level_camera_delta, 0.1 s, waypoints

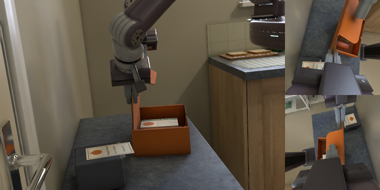R -9 158 1013, 4 80 -59, -100 -1 -9, 0. L -47 213 899, -5 81 58, 100 1 7, 7. Base. Camera 398, -2 23 97, 100 9 0

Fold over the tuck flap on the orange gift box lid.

R502510504502500499501 L498499498500498498493 B500500500
